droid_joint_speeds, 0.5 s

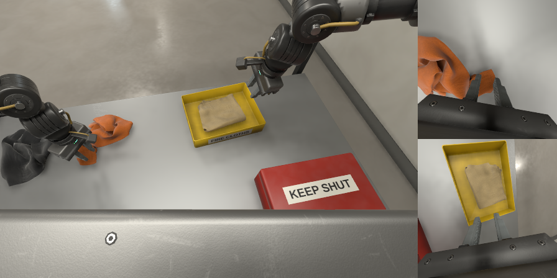R joints 104 26 -112 109 -59 -8 64, 556 -142 212, 27 17 -95, 91 26 31, 29. L joints 91 61 -123 115 -62 -15 30, 395 429 64, 1 4 -100, -94 35 0, 28. Torso joints 796. Base. Head 0 61. Camera 115 0 674, 48 0 -87, 0 -100 0

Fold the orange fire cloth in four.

[0.00, 0.00, 0.00, 0.00, 0.00, 0.00, 0.00, 0.73, 0.01, 0.00, -0.01, -0.03, 0.00, 0.04, -0.70, 0.72, 0.000, 0.000, 0.000, 0.000, 0.00, 0.00]
